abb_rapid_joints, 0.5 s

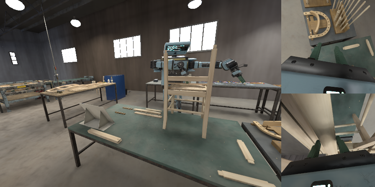R joints 102 12 -94 88 81 -65 8, 500 66 1067, 28 32 -91, -92 35 -16, 51. L joints 91 69 -82 85 56 -75 -115, 545 582 1073, 41 41 -82, 71 -70 0, 43. Torso joints 513. Base. Camera 1718 -299 1248, -96 -12 -24, -12 99 -4
T_ROB_R: MoveAbsJ [101.7,12.0,-93.7,88.4,80.7,-65.1,8.3], vmax, fine, tool0;
T_ROB_R: g_MoveTo 51.4;
T_ROB_L: MoveAbsJ [91.1,68.7,-81.7,84.7,55.7,-74.6,-114.8], vmax, fine, tool0;
T_ROB_L: g_MoveTo 43.2;
Set_torso [512.7];
Set_base [0.0,0.0,0.0];

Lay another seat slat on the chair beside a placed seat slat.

T_ROB_R: MoveAbsJ [101.2,12.4,-94.0,88.8,80.1,-64.5,8.4], vmax, fine, tool0;
T_ROB_R: g_MoveTo 41.5;
Set_base [0.1,0.0,0.0];
